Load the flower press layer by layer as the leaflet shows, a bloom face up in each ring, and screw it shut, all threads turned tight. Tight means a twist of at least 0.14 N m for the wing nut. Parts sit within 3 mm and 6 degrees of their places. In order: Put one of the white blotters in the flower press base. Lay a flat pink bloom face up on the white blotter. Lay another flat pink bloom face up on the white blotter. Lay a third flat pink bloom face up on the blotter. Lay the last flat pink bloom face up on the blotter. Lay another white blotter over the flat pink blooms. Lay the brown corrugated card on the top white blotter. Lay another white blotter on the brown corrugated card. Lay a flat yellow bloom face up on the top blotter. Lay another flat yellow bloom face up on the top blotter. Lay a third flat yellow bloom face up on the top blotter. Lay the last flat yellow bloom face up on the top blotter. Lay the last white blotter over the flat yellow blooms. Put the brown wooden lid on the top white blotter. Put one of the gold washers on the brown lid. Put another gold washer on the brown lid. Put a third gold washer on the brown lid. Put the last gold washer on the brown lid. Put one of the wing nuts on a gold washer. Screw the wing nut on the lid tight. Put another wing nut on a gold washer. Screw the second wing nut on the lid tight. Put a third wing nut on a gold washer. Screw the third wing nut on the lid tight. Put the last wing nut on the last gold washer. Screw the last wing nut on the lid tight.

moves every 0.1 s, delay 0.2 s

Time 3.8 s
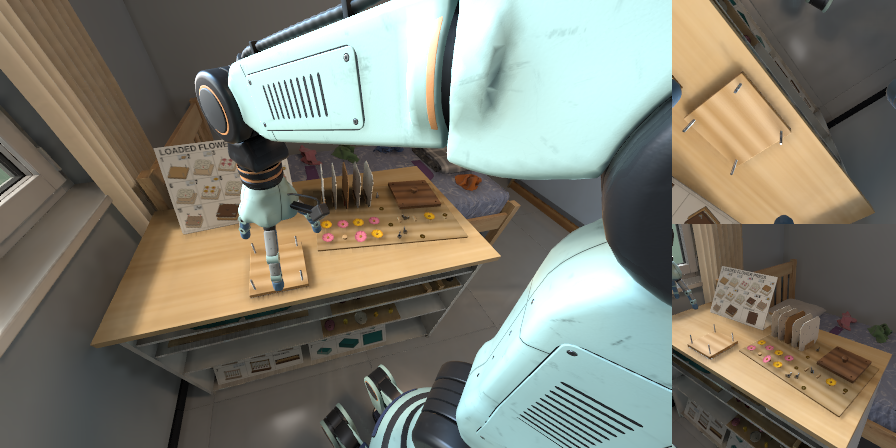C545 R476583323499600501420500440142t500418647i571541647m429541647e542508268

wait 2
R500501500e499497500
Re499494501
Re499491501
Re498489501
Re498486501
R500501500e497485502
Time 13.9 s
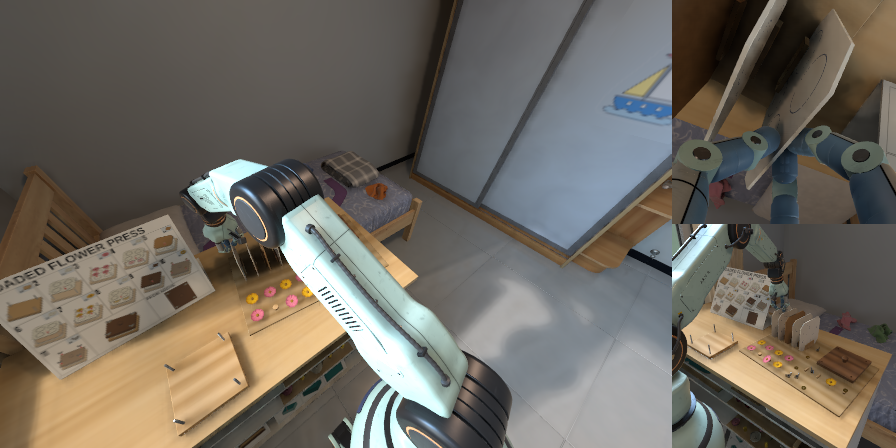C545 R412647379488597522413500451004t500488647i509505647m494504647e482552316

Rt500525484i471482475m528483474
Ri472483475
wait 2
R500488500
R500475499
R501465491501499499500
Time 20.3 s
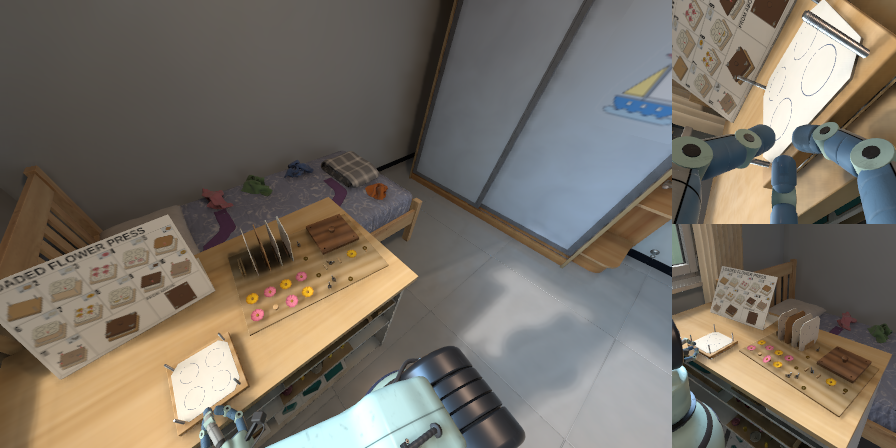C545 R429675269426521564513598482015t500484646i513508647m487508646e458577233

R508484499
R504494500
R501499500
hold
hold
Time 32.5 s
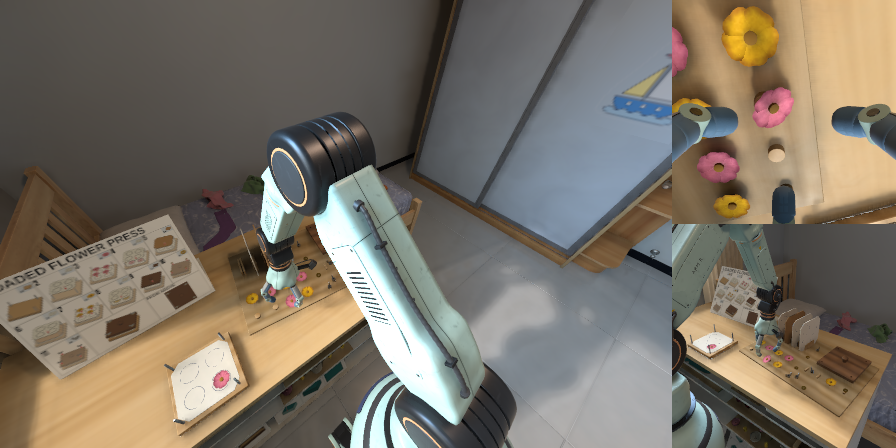C545 R462669344498599489481488402074t500455646i539523645m461522645e498536315

R500517499t500499500
R500517500
R500513499
R501507495500500501500
R502502491
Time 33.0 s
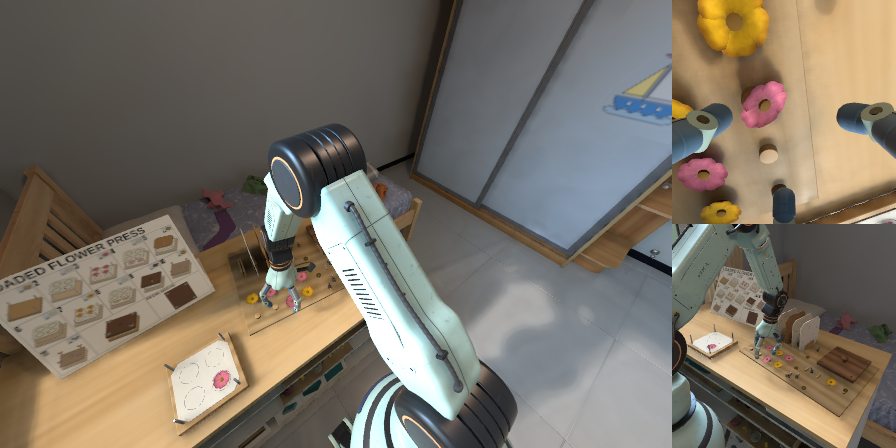C545 R461674343497598480482479404080t500453646i541524647m458524647e496541319

R502500489
R501500489
R501500489
R501500490
R501500493
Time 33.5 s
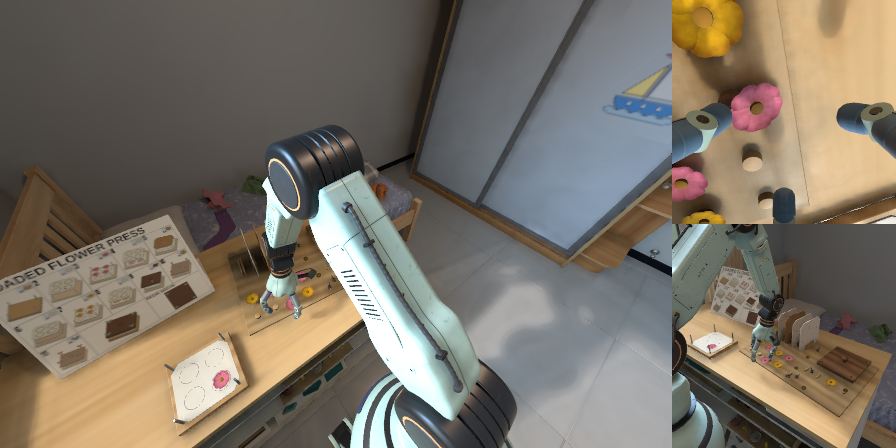C545 R462676338496598480482479404080t500453646i541524647m458524647e495541318

R500498498
R500491500
R500483500
R500480500
R500482500
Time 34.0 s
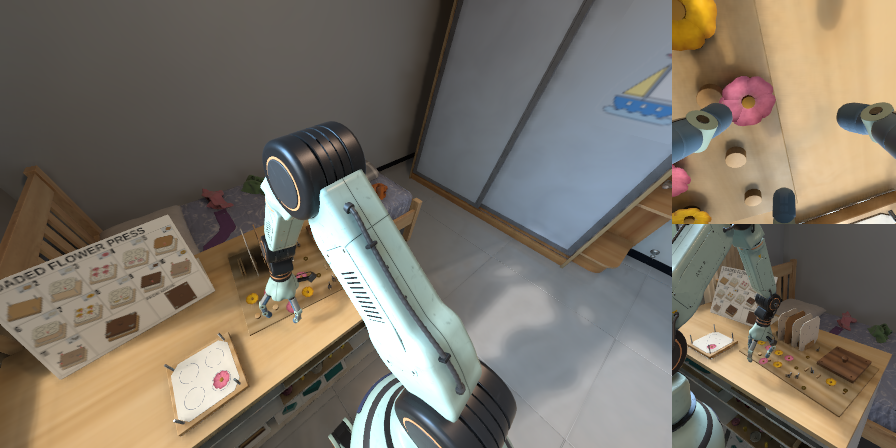C545 R462674335496598480482479404080t500453646i541524647m458524647e496539316

R500490500
hold
hold
hold
R508503499500496500500
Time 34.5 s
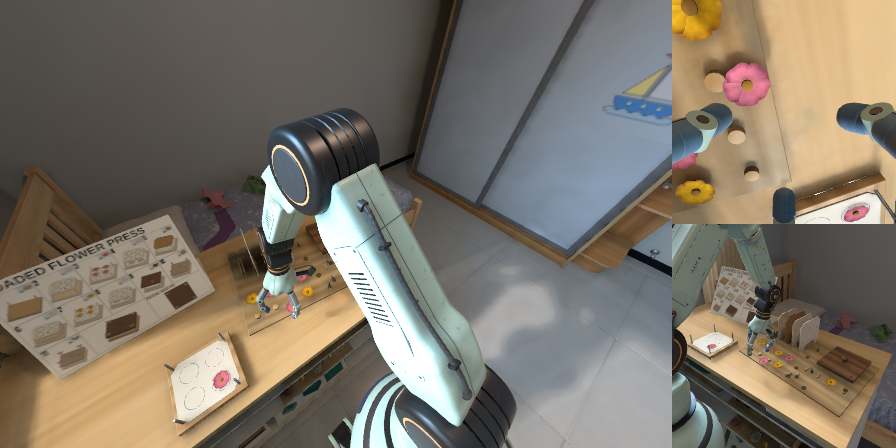C545 R462667335496598480482479404080t500453646i541524647m458524647e499534313

R517507498500491500500
R523510497500489500500
R523512497500489500500
R516516498500492500500
R507518499
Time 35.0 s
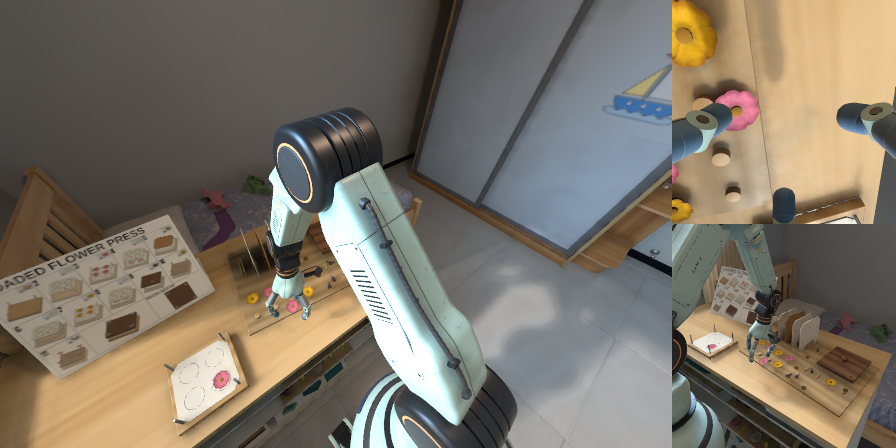C545 R470670334498598479494479402080t500453646i541524647m458524647e500534314

R502516500
R500510500
R497505498
R493501497
R491500496
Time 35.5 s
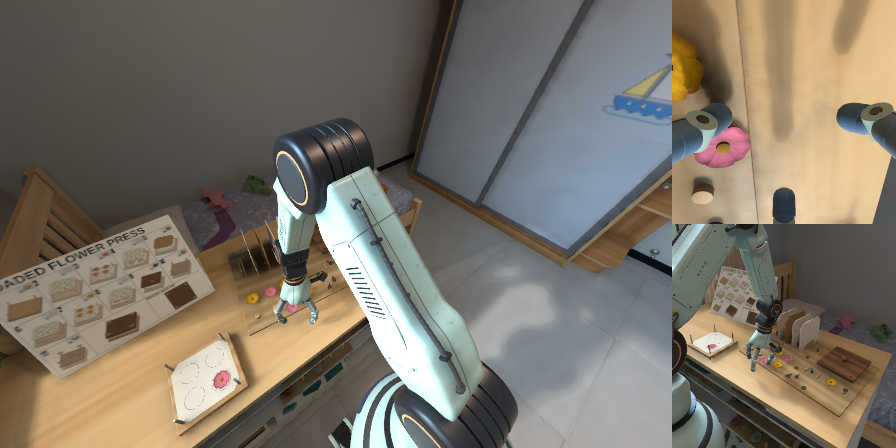C545 R473678334499598479499479402080t500452646i541524647m458524647e498539318

R491500496
R491500496
R492500496
hold
R499499500
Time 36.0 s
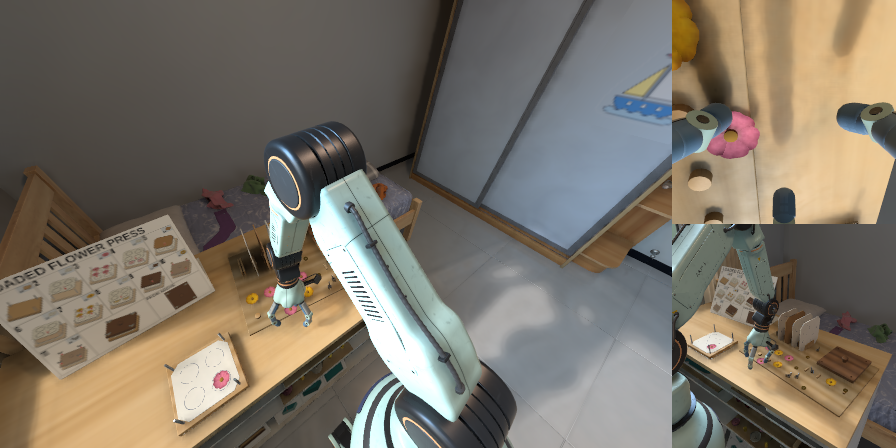C545 R468678332499598479499479402080t500452646i541524647m458524647e496539317

R500491501
R501483501
R501480500
R501483500
R500490500
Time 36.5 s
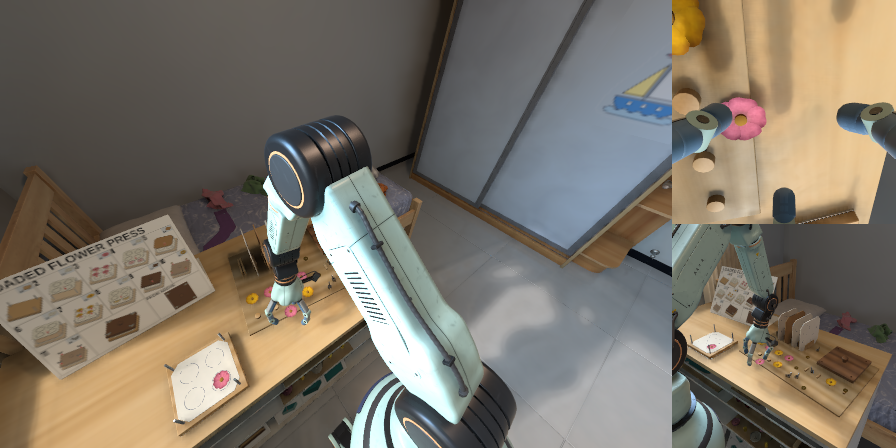C545 R467673332499598479499479402080t500452646i541524647m458524647e497537315

R500497500
hold
hold
R499491502500502500500t500509495i490494491m510494491
R498485504501505499500t500512491
R498494506503519499500t500512490i489493488m511493488
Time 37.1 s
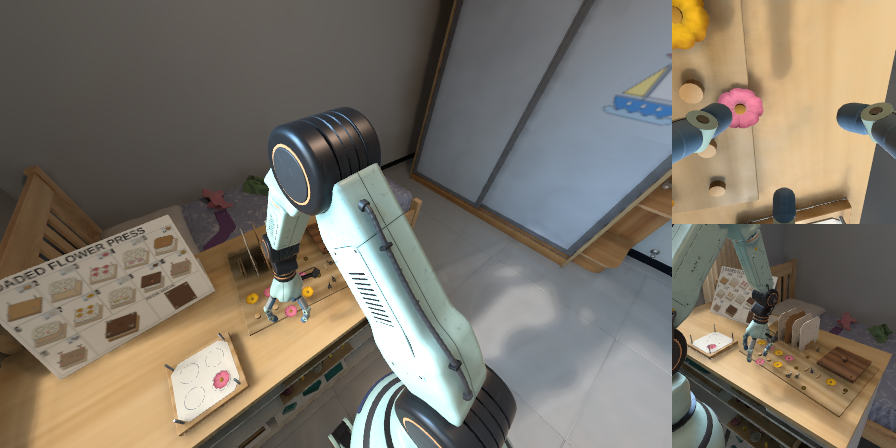C545 R467669332499598479499479402080t500452646i541524647m458524647e499534313

R497506508506533499500t500505494i496497494m504498494
R496512509507540497500i497498495m503498495
R495513508506541496500
R496513507506540496500t500500499
R498511505505536496500t500502497
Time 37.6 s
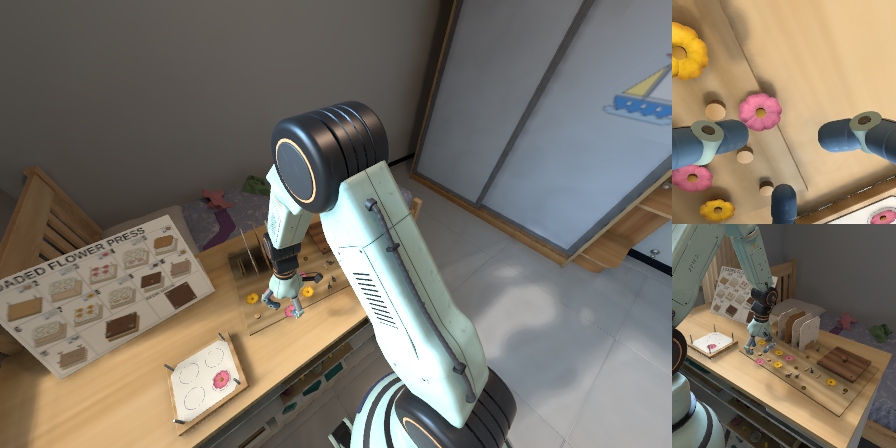C545 R466668336495599488457487411050t500466636i528516634m471516634e500532311

R498511503504532496500t500501500i497499499m503499499
R498510502503527496500t500500501i500500501m500500501
R499508501502521497500t500501499i501500501m500500501
R500506500501515498500
R500503500501508499500
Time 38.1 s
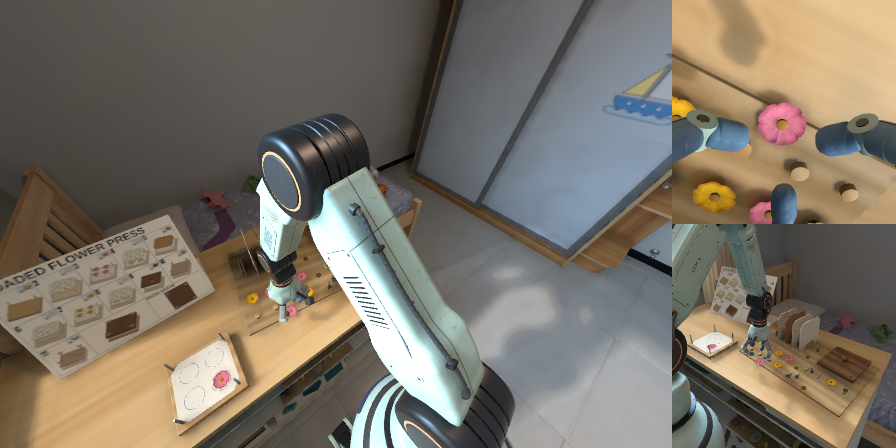C545 R464675339498600499410498456047t500467635i526515632m474515632e496536312

hold
hold
hold
R500509500
R501519500
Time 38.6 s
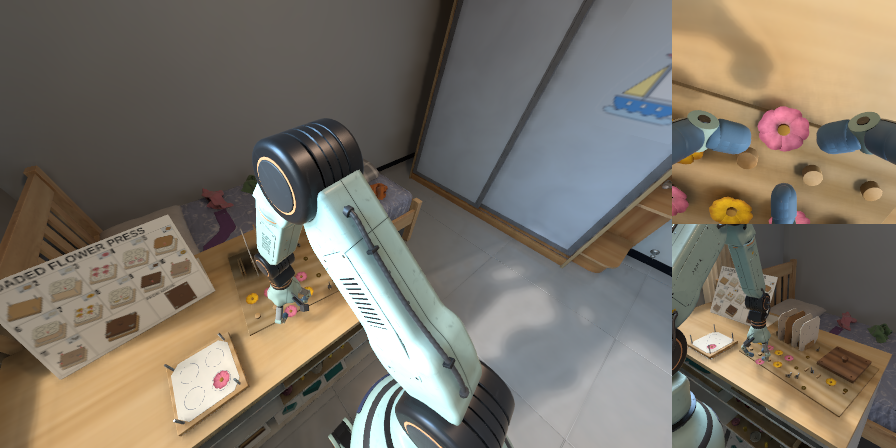C545 R464676339500600500405500469047t500468633i528516633m473516633e494537312

R501521500
R500517500
R500509500
hold
Rt500504500i496498499m504498500
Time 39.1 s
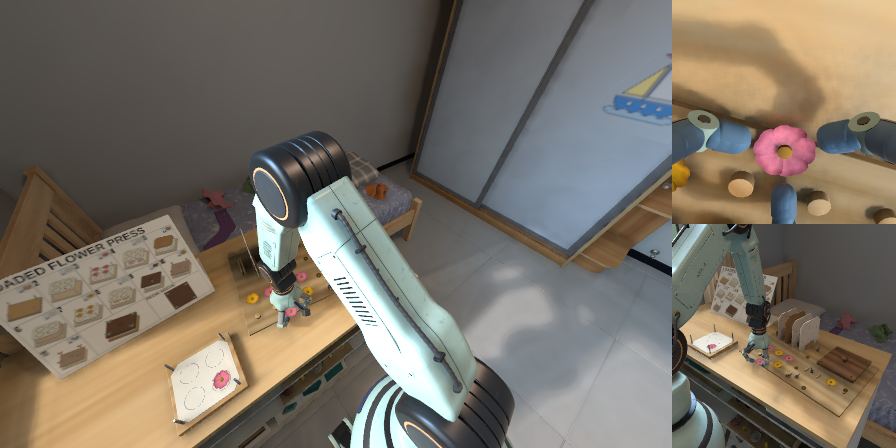C545 R464684339500600500405500469047t500468633i528516633m473516633e491542316

hold
R500502499i495498500
Rt500506500i496498500m504498500
Ri496498501m504498501
Rt500501501i496497500
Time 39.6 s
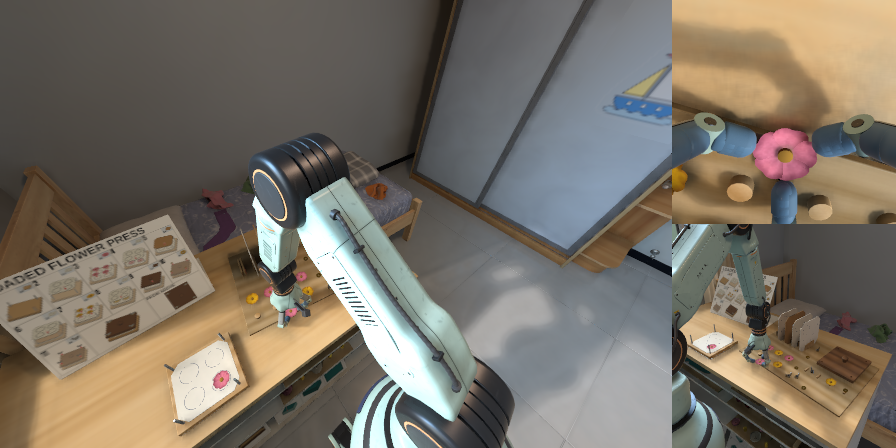C545 R464685339500600501405500469039t500472632i524514632m476514632e491543316

Rt500500499i498498498m501499499
Rt500502498i495497496m504498497
Ri496498497m504498498
hold
Rm503498499
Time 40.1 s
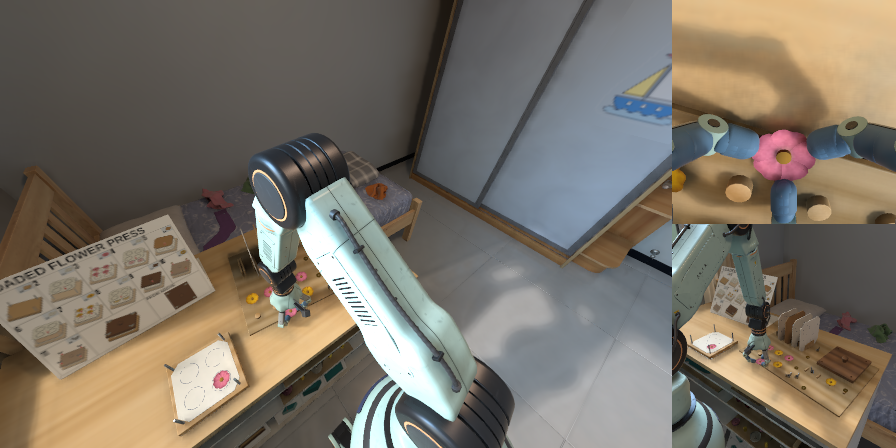C545 R464685339500600500405500469035t500474632i521513632m478513631e491543316

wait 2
R499491499
R496481496
R483479487t500503500i497498499m504498499
R468482477
R459485471500499499500
R456486468
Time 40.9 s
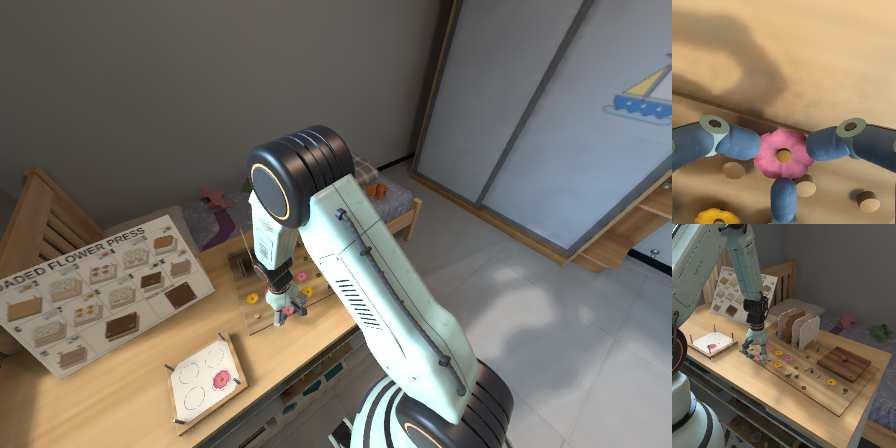C545 R461679336499600500405500469033t500475632i521512632m479512632e491539312

R456486468
R456486467
R456487467499499501500
R455487468
R459487471
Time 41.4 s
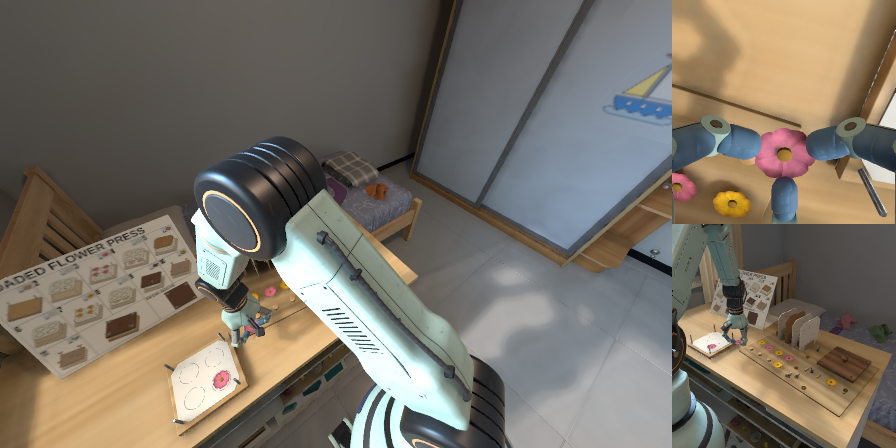C545 R438670319501600501405501468033t500475632i521512632m479513632e483537299

R464490474
R476500482m503497498
R487508491
R495508497
hold
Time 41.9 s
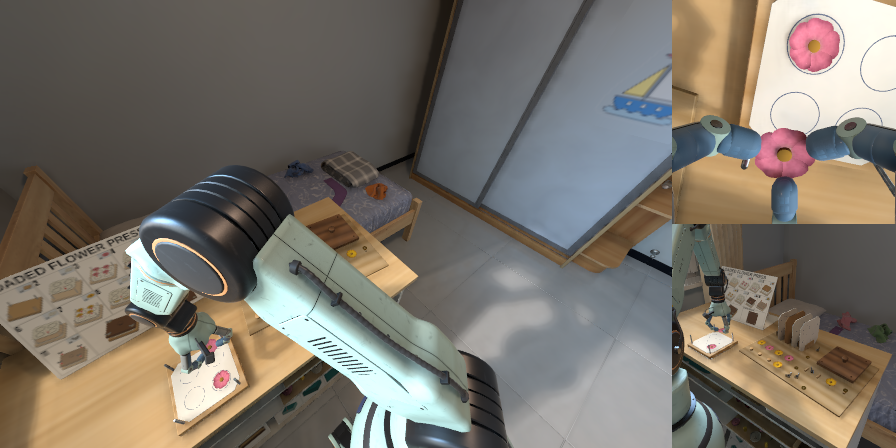C545 R417666303500600500405500467033t500475632i521512632m479512632e475542290

hold
hold
R500508500
R500517500
R501523500
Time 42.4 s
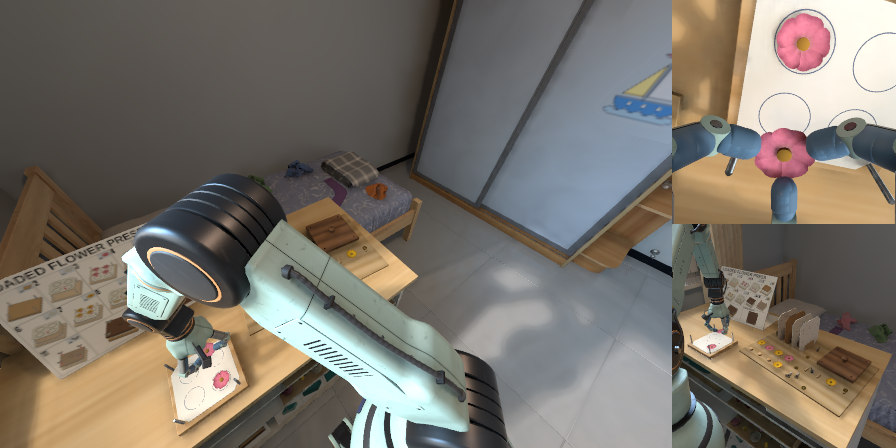C545 R416667303500600500406500467033t500475632i521512632m479512632e474542290

R501525499
R501521499
R500514500t500502499i498498499
R500507500t500501500i499499500m501499500
Rt500499500i501501500m499501500
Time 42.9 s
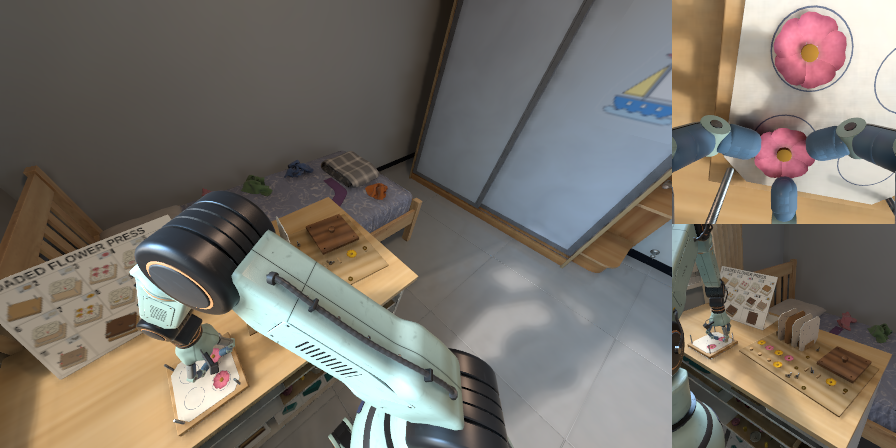C545 R416678303500600500406500467033t500475632i521512632m479512632e470549291

Rt500496500i503502500m497502500
Rt500494500i505503500m495503500
R500501500t500494500i506503500m495503500
Rt500497500i504502500
hold
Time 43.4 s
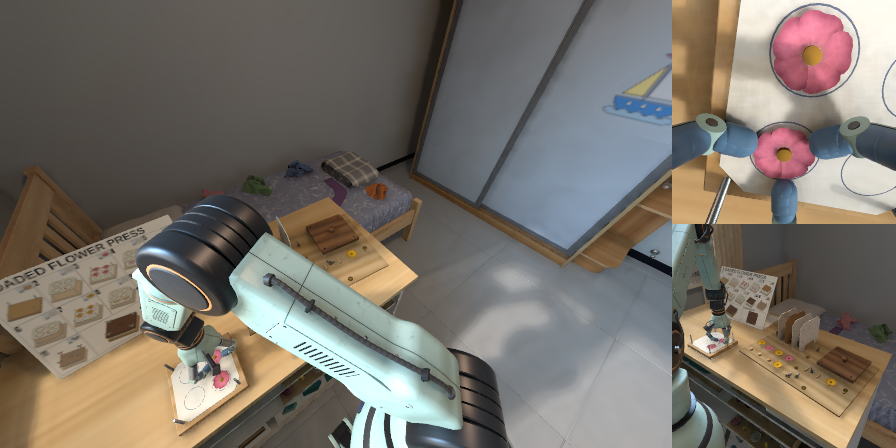C545 R416680303500600500406500467040t500471633i523514632m476514632e469550291

hold
hold
R500487500
R502473502
R508461508
R516456516
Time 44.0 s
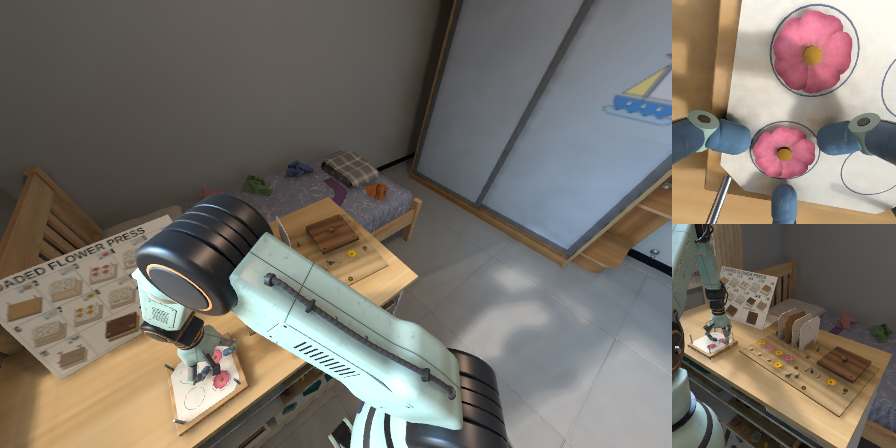C545 R416676303500600500406500467047t500468633i527516632m473516632e472546291

R528467528500504499500
R538483539500510499500
R541496545500512500500
R539505547500512500500
R533513550500512499500
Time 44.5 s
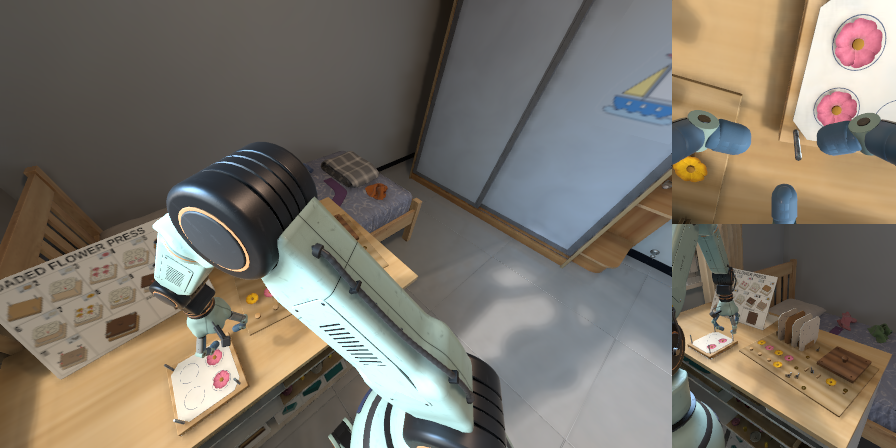C545 R431661317499600500403499476047t500468633i527516632m473516632e486534297

R524518553500512499500
R514522552501512499500
R507523549501511499500
R501519536501508500500
R499514525501506500500
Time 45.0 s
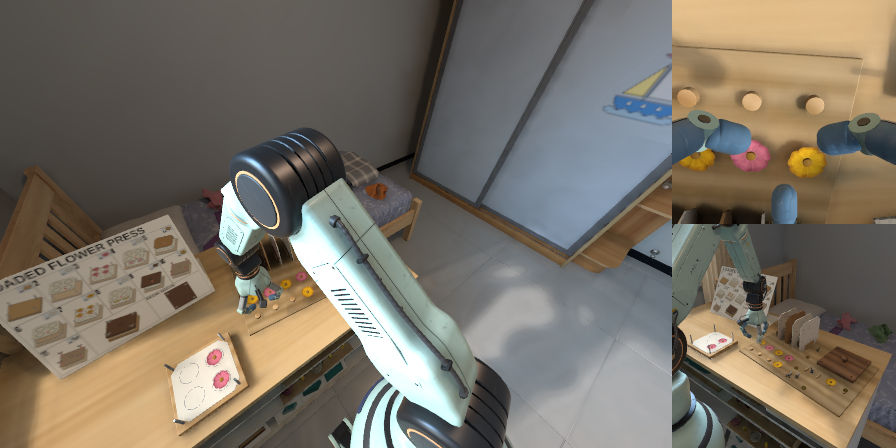C545 R444668343500600499400500497047t500468633i527516632m473516632e489539310

R499507512
R499502503
hold
hold
hold
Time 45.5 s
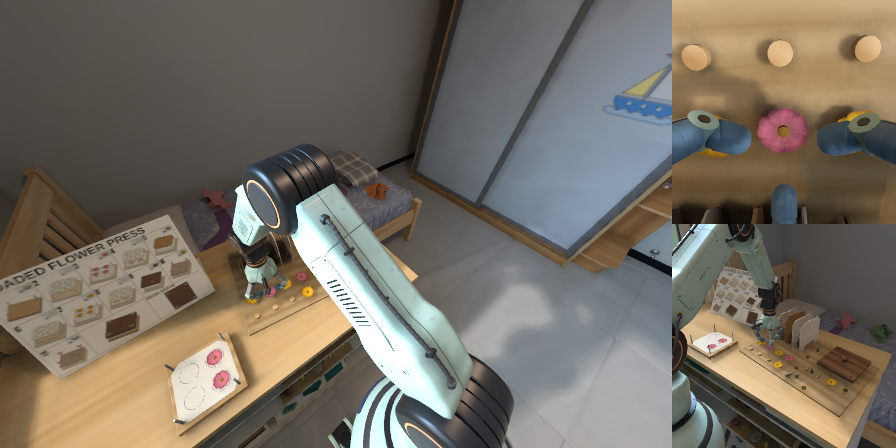C545 R444674355500600500400500506047t500468633i527516632m473516632e487547317

hold
R499500500
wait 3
R500509500
R501518500
R500519501
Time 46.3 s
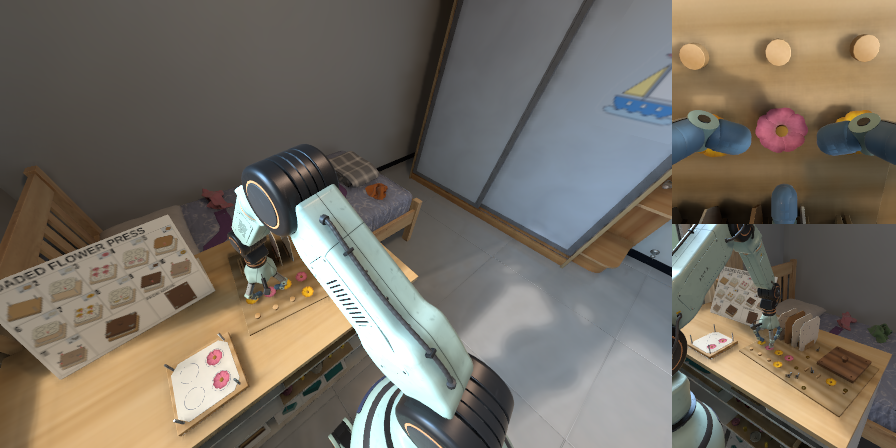C545 R444675355500600500400500506047t500468633i527516632m473516632e487547317

R500516500
R500509500
hold
hold
Rt500504500i496497500m504497500
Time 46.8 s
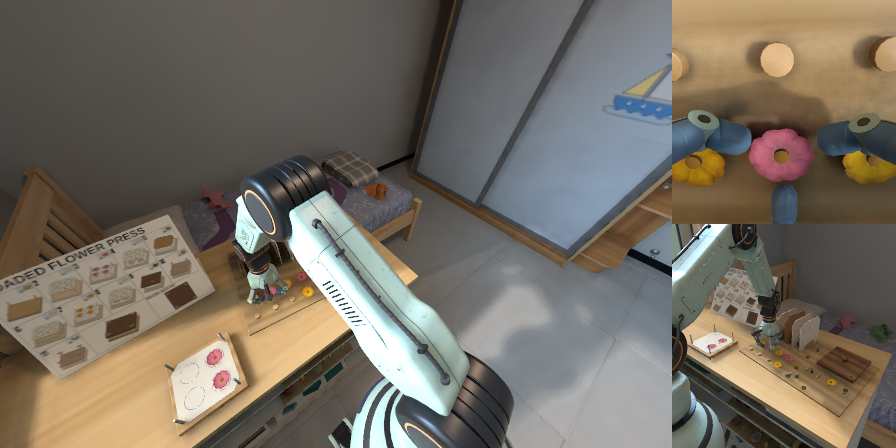C545 R444683355500600500400500506047t500468633i527516632m473516632e485552319

hold
Ri496498500m504498500
Rt500506500i496498500m504498500
Ri496498500m504498500
Rt500499500i500499500m500499500
Rt500500498i497498498m503498498
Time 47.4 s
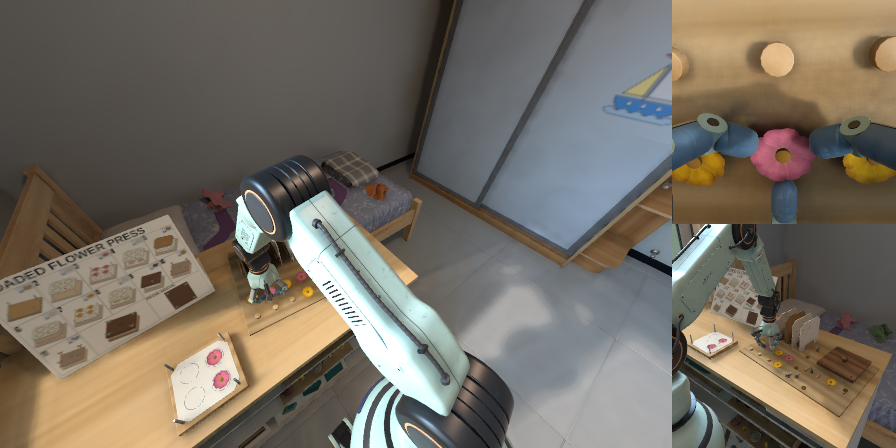C545 R444682355500600500400500506036t500474633i523513633m478513633e485552319

Rt500502498i495497497m505497497
hold
Rt500503499
hold
Ri497499499
Rt500503499
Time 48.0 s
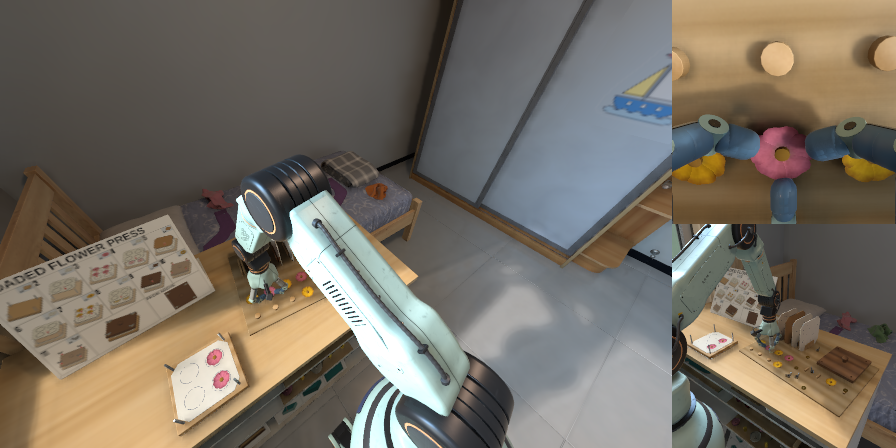C545 R444682355500600500400500506033t500474632i521512631m479512631e485552319

R501500499
R501490497
R500480492500501500500
R501482473500502500500
R503490454500504500500
R500492443500505500500
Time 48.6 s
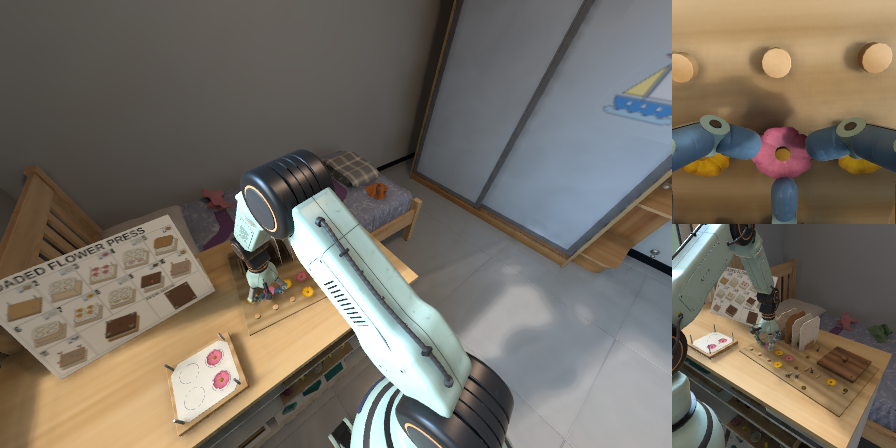C545 R444677351500600500400500507033t500475632i521512632m479512631e486546315

R494493441500505500500
R485493442499506500500
R476493445499506500500
R470493448499505500500
R466493449499505500500
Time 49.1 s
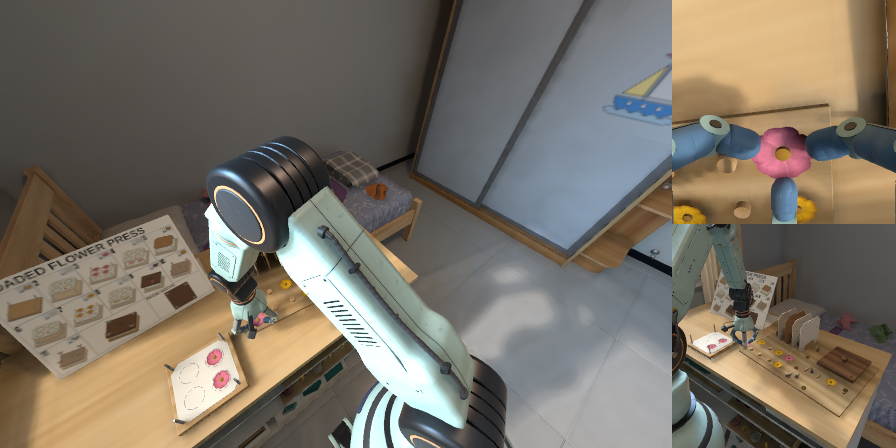C545 R442673324500600501401499516033t500475632i521512632m479512631e484538302

R464494450499506500500
R465494452499506500500
R466494453500505500500
R470494458500504500500
R477495468499504500500
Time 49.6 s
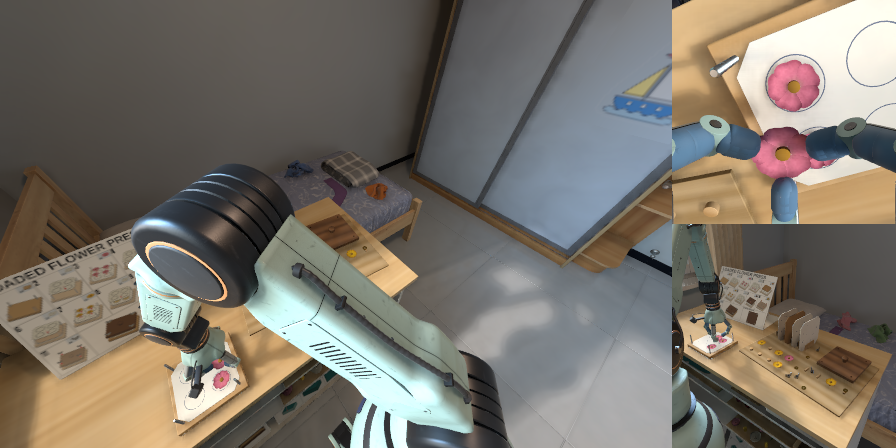C545 R424669295500600500404500526033t500475632i521512632m479512631e476539286

R484497477
R492499489
hold
hold
hold
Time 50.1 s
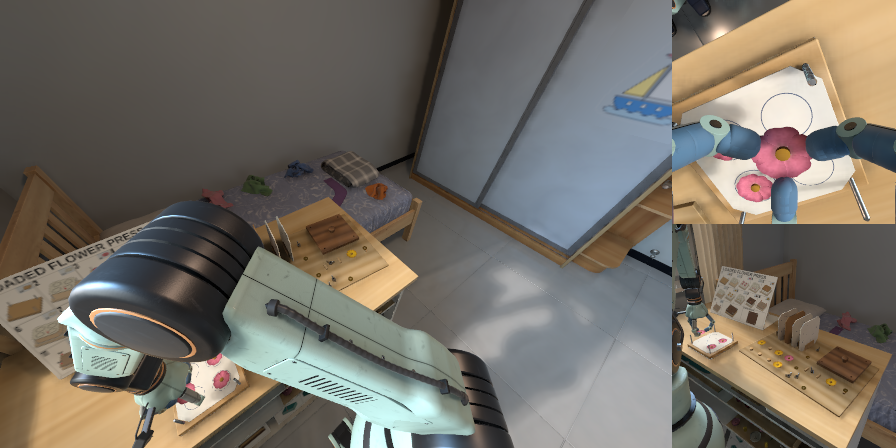C545 R412667279500600500405500532033t500475632i521512632m479512631e472542278

hold
R500509500i497498499m502497499
R499517501
R499524501
R499525501
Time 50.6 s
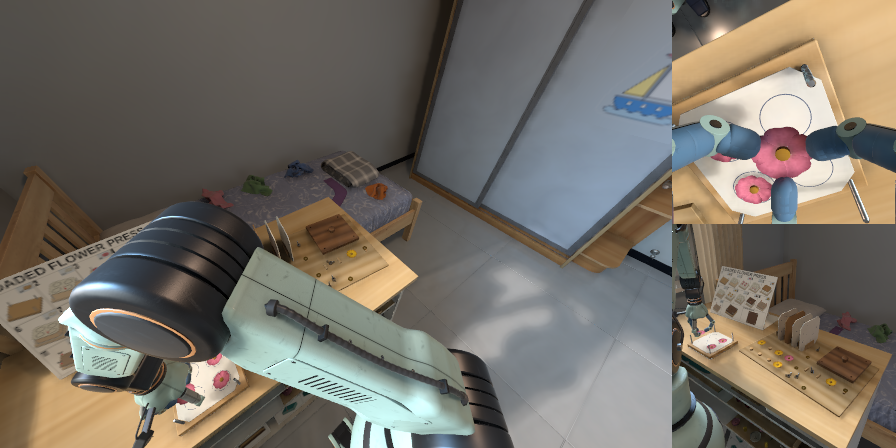C545 R412668279500600500405500531033t500475632i521512632m479512631e471542278

R500522500
R500514500t500502499i498498499m502499499
R500507500t500501500i499499500m501499500
Rt500499500i501501500m499501500
Rt500497500i503502500m497502500
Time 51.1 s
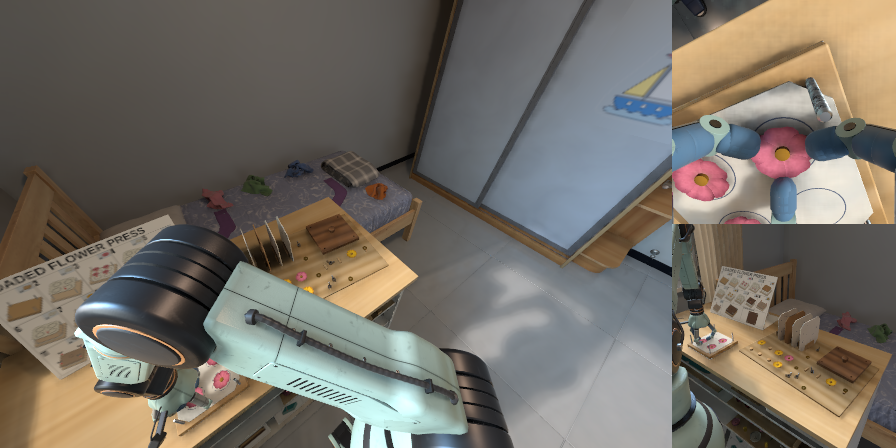C545 R412680280500600500405500532033t500475632i520512632m479512632e466550279

Rt500494500i505503500m495503500
Ri506503500m495503500
hold
Rm498501500
Rm499501501
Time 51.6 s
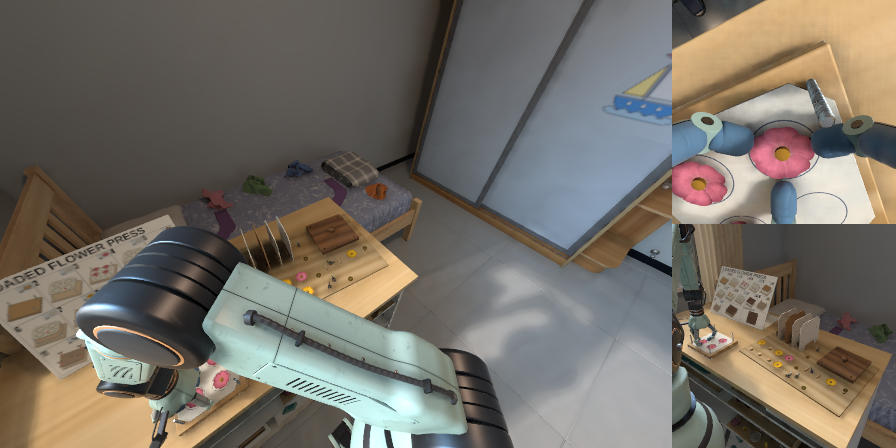C545 R412680280500600500405500531043t500469632i525515632m475514632e466550279

hold
hold
R501488501
R504476503
R515472513500499500500
R529474523500496500500
